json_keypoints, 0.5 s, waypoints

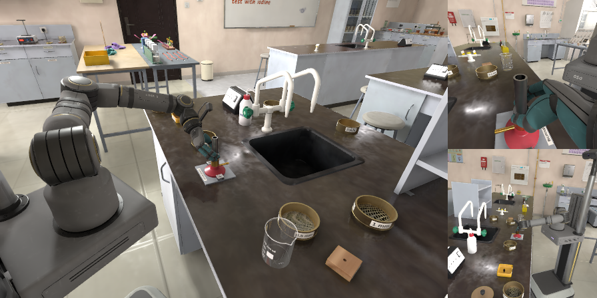R 451 -61 72, 34 -62 -71, -88 -48 0, 15, tips 12 26 103, 23 50 104, 10 57 106. Camera -61 -490 503, 68 52 -52, 62 -78 2
{"arm": {"points": [410.3, 13.4, 156.4, 466.5, -52.6, 71.6, 435.4, -69.6, 71.6], "thumb": [11.9, 25.5, 103.3], "index": [22.8, 50.5, 103.9], "middle": [9.8, 56.6, 105.7]}}

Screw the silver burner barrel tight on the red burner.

{"arm": {"points": [422.0, 21.5, 156.5, 458.8, -55.8, 71.8, 438.2, -62.6, 71.7], "thumb": [16.9, 47.9, 95.2], "index": [18.0, 41.9, 101.1], "middle": [4.7, 39.8, 97.8]}}
